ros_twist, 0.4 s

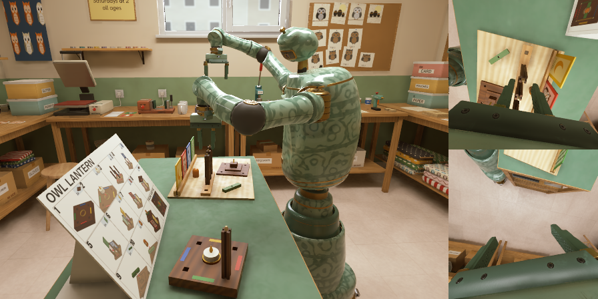R 504 -341 396, 1 2 -100, 82 57 2, 110. L 464 231 179, 0 0 -100, 100 6 0, 34. Base. Camera 289 1186 481, 11 -94 -31, -99 -11 0

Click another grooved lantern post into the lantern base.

right_twist: {linear: {x: 0.000, y: 0.000, z: 0.000}, angular: {x: 0.00, y: 0.00, z: 0.00}}
right_gripper: {position: 0.110}
left_twist: {linear: {x: 0.001, y: 0.001, z: -0.059}, angular: {x: 0.00, y: 0.00, z: 0.00}}
left_gripper: {position: 0.034}
cmd_vel: {linear: {x: 0.000, y: 0.000}, angular: {z: 0.000}}
